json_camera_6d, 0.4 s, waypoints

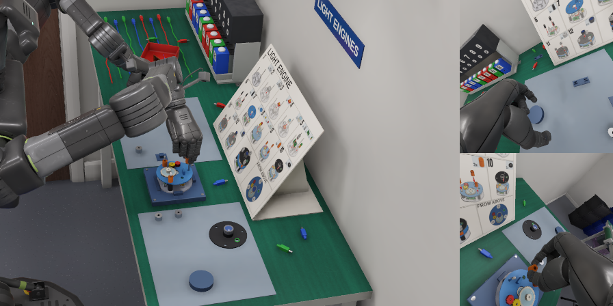R -104 11 1847, -7 79 60, 52 55 -66, 2, tips 15 34 124, 16 57 125, 7 45 63, -10 41 57, -22 42 51. L -241 -161 2055, -8 79 60, -82 29 -49, 40, tips 15 -9 124, 15 -84 125, 7 -44 75, -9 -40 66, -21 -39 59. Base. Camera 1246, 8 -79 -60
{"right": {"position": [-0.104, 0.011, 1.847], "rotation": [0.850, -0.267, 0.455, 0.522, 0.545, -0.656], "gripper": 0.002, "thumb": [0.015, 0.034, 0.124], "index": [0.016, 0.057, 0.125], "middle": [0.007, 0.045, 0.063], "ring": [-0.010, 0.041, 0.057], "little": [-0.022, 0.042, 0.051]}, "left": {"position": [-0.241, -0.161, 2.055], "rotation": [0.566, 0.534, -0.628, -0.821, 0.293, -0.491], "gripper": 0.040, "thumb": [0.015, -0.009, 0.124], "index": [0.015, -0.084, 0.125], "middle": [0.007, -0.044, 0.075], "ring": [-0.009, -0.040, 0.066], "little": [-0.021, -0.039, 0.059]}, "base": [0.000, 0.000, 0.000]}

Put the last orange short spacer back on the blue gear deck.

{"right": {"position": [-0.103, -0.005, 1.869], "rotation": [0.878, -0.234, 0.419, 0.473, 0.559, -0.681], "gripper": 0.000, "thumb": [0.015, 0.042, 0.122], "index": [0.017, 0.049, 0.123], "middle": [0.007, 0.045, 0.063], "ring": [-0.010, 0.043, 0.056], "little": [-0.021, 0.041, 0.052]}, "left": {"position": [-0.241, -0.160, 2.055], "rotation": [0.566, 0.534, -0.629, -0.821, 0.292, -0.491], "gripper": 0.039, "thumb": [0.015, -0.009, 0.124], "index": [0.015, -0.085, 0.125], "middle": [0.007, -0.044, 0.075], "ring": [-0.010, -0.040, 0.066], "little": [-0.021, -0.039, 0.059]}, "base": [0.000, 0.000, 0.000]}
